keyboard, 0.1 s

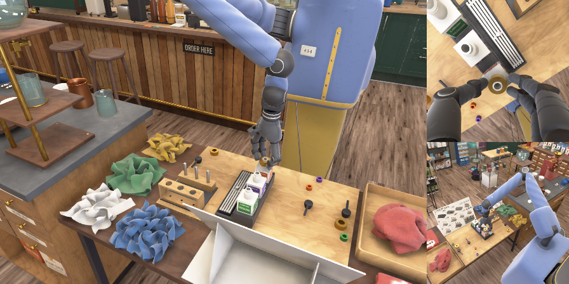R 182 663 866, -2 100 1, -39 -2 92, 39, tips 0 -32 177, 15 30 179, -15 30 178. Base. Camera 803, -1 56 83, 100 1 0

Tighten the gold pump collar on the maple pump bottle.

> q11
